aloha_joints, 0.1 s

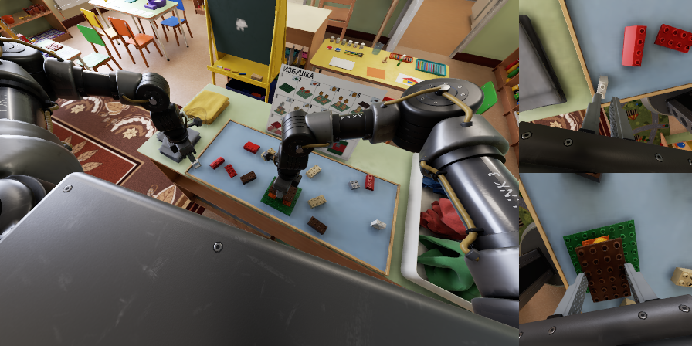R joints 88 -7 -111 99 -70 -6 -65, 409 27 81, 1 0 -100, 99 -17 1, 57. L joints 95 62 -120 116 -65 -9 106, 415 415 92, 0 0 -100, -59 -81 0, 15. Torso joints 730. Base. Camera 125 21 670, 47 16 -87, 33 -95 0
[1.658, 1.075, -2.095, 2.032, -1.143, -0.162, 1.848, 0.13, 1.534, -0.117, -1.937, 1.735, -1.223, -0.107, -1.131, 0.51, 0.730, 0.000, 0.000, 0.000]

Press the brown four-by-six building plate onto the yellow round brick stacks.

[1.644, 1.069, -2.095, 2.004, -1.131, -0.159, 1.836, 0.13, 1.525, -0.119, -1.945, 1.724, -1.218, -0.108, -1.144, 0.43, 0.729, 0.000, 0.000, 0.000]
